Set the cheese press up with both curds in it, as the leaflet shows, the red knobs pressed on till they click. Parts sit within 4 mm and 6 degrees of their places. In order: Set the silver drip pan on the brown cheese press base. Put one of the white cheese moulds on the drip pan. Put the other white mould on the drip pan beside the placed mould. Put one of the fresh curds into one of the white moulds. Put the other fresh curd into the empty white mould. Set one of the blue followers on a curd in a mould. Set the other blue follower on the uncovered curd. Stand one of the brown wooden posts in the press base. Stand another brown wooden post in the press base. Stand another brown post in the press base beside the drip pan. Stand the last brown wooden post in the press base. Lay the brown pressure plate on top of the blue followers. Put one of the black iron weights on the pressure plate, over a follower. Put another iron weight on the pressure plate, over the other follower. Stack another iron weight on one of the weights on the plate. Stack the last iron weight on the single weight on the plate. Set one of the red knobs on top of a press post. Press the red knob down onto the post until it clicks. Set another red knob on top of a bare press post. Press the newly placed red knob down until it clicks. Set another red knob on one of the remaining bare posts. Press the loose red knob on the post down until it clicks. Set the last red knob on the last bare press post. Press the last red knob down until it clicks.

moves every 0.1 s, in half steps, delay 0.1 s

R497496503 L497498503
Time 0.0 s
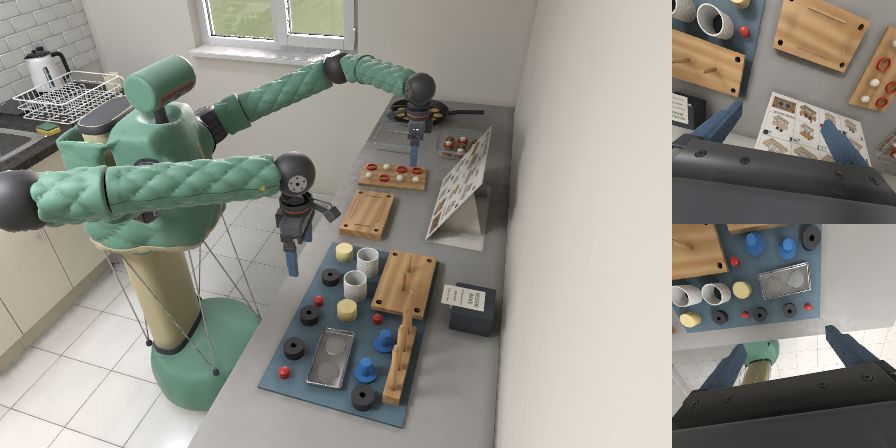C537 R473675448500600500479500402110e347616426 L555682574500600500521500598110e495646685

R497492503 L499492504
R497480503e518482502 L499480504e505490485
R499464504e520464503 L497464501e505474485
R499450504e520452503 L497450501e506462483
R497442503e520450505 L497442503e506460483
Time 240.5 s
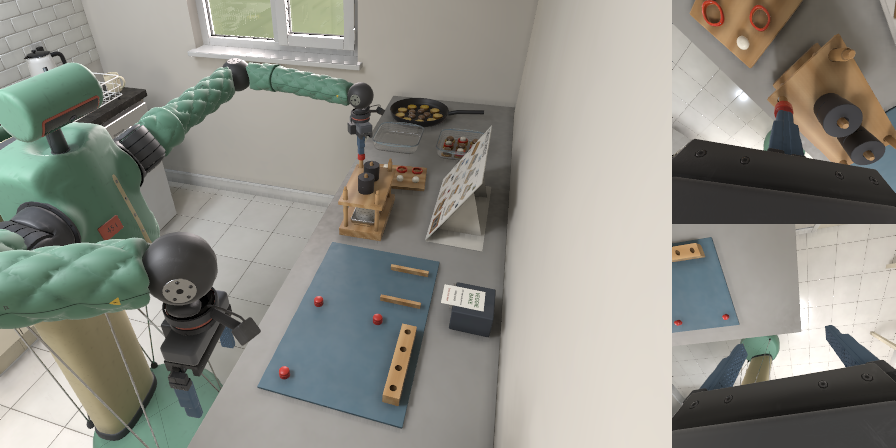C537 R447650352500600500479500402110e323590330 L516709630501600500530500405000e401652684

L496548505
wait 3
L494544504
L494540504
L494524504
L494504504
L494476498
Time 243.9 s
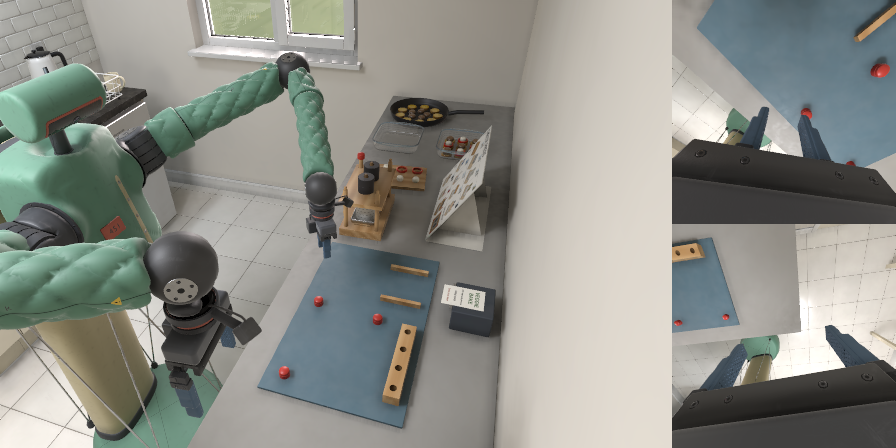C537 R447650352500600500479500402110e322591330 L483726508500600501531501405042e458630625

L478572427e548536415
L483576446e540542427
L489570469e530546449
L495552490e518536470
L496530501e511522480
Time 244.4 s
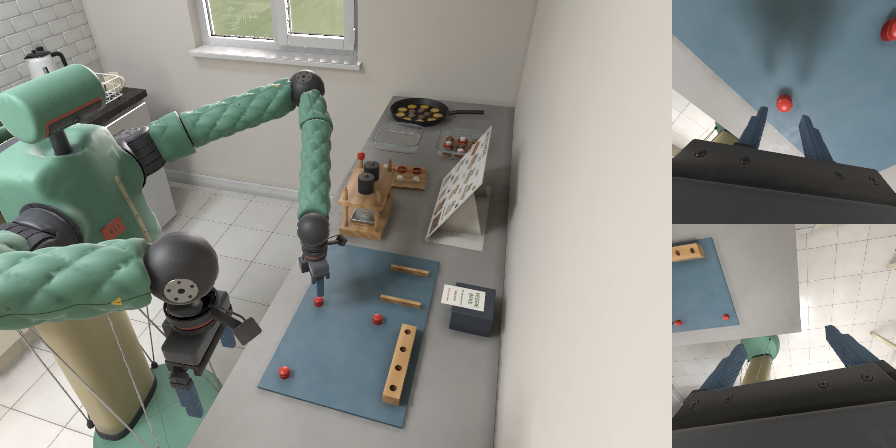C537 R448650352500600500479500402110e322591330 L478744490500600501530500405045e469637606

L497514501
L499502502
hold
hold
hold
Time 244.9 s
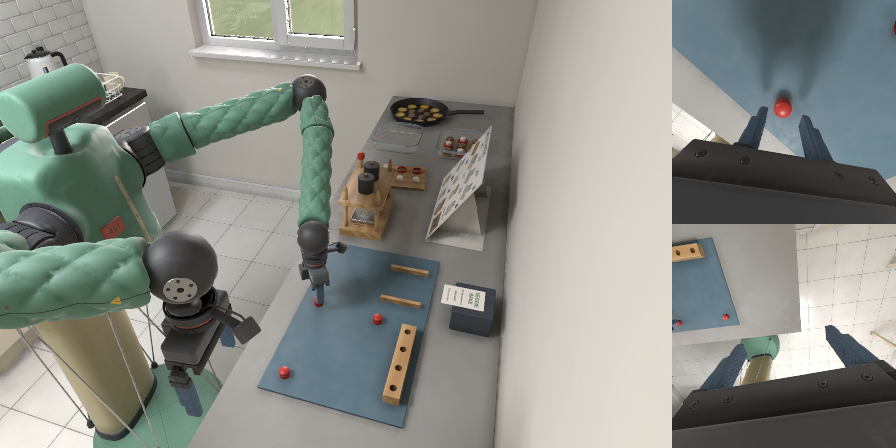C537 R447650352500600500479500402110e322591330 L478749490501600500530500405045e470639604

hold
hold
L499498504
L497498508
hold
hold
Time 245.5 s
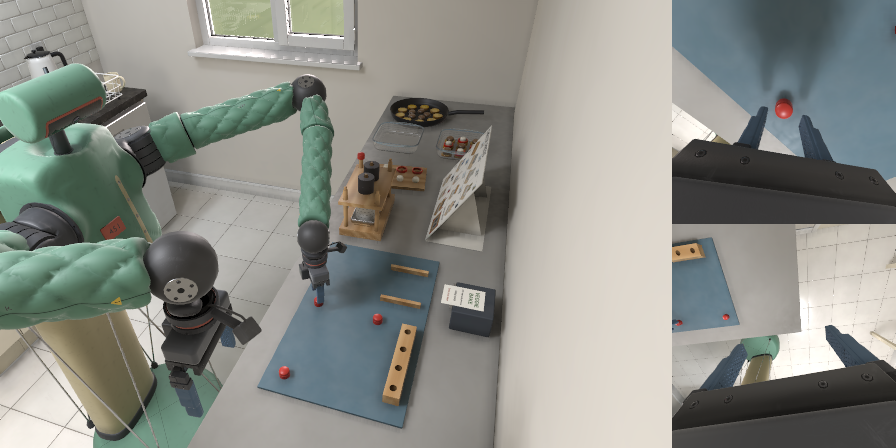C537 R447650352500600500479500402110e322591330 L478749491501600500530500405045e470640605

hold
L499504502
L500512500
L500528500
L499538502
L499532502
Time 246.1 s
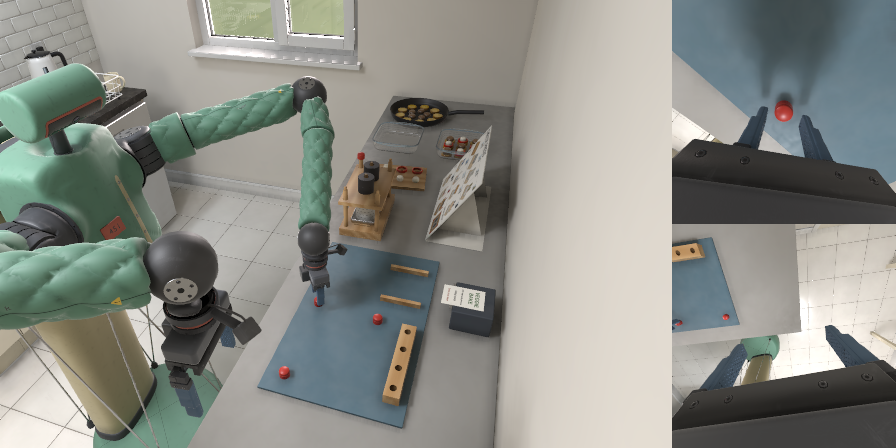C537 R447650352500600500479500402110e322591330 L478752490500600500530500405045e471642604

L499518502
L499504502
hold
L497498501500500500475
hold
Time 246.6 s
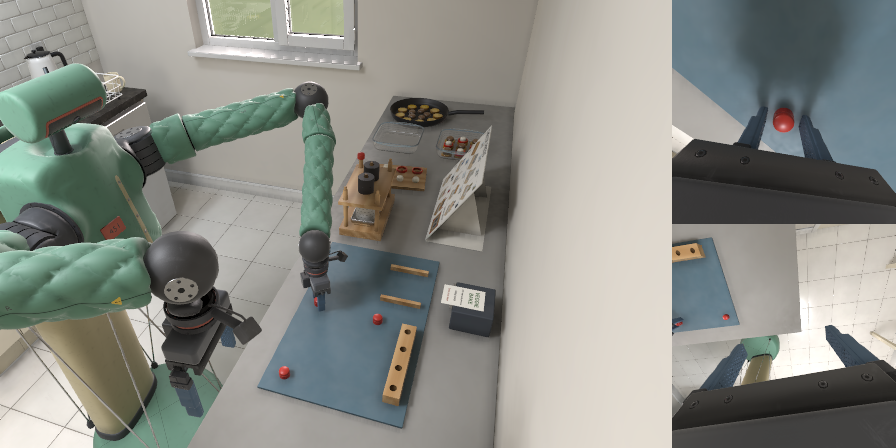C537 R447650352500600500479500402110e322591330 L478757490500600500530500405045e471645603

hold
hold
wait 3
L499496504500500500490
hold
hold
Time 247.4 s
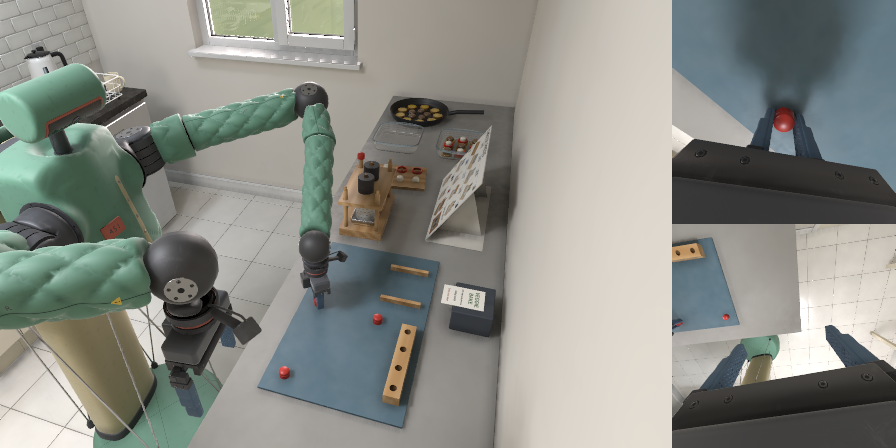C537 R447650352500600500479500402110e322591330 L478757490500600500530500405027e471645603

L497498501
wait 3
L499494502
L499488502
L499474504
L501458511e494478504
L509438529
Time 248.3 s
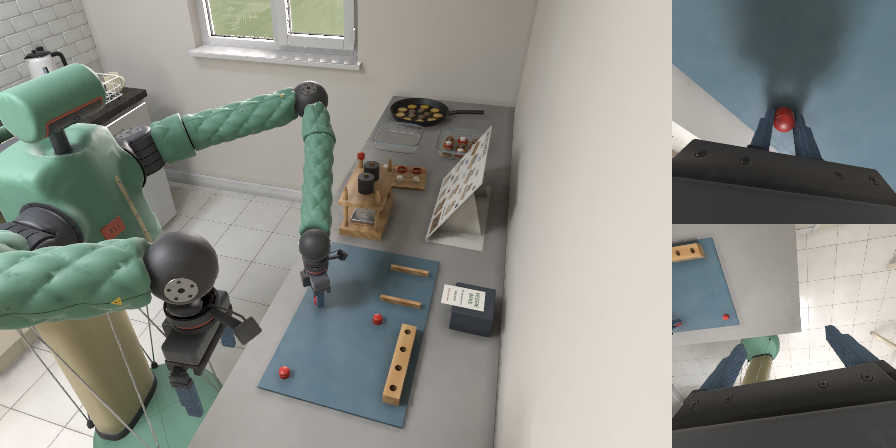C537 R448650352500600500479500402110e322591330 L478755490500600500530500405027e471644604

L520428547
L529428569
L537432584
L541440592e460484575
L545446593e459486573
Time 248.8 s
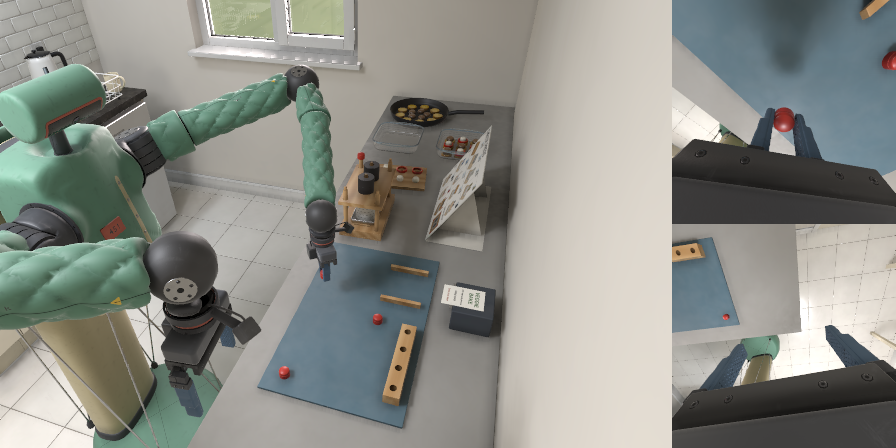C537 R447650352500600500479500402110e322591330 L484738504500600500530500405027e463636619

L547450598e457494572
L544454599e455500569
L544456599e455498565
L546454600
L544456599
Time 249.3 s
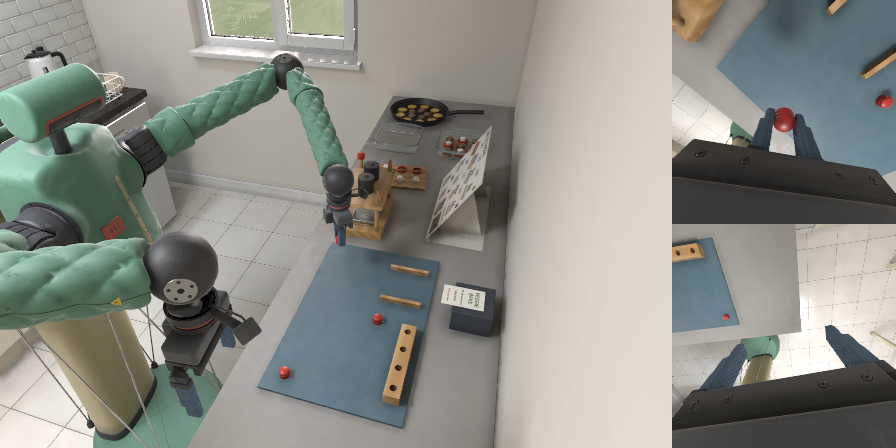C537 R447650352500600500479500402110e322591330 L496726528500600500530500405027e450633640

L544456599
L546458600e462504544
L546456600e464502538
L546456600e468504533
L545456598e471506530
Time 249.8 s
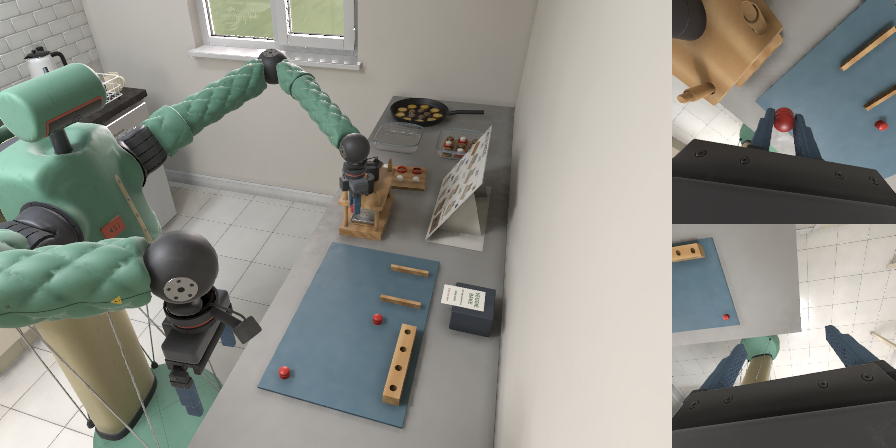C537 R447650352500600500479500402110e322591330 L509715553500600500530500405027e437634655

L544456599e475506525
L544456599e475506523
L543456597e482502515
L547456598
L545458598
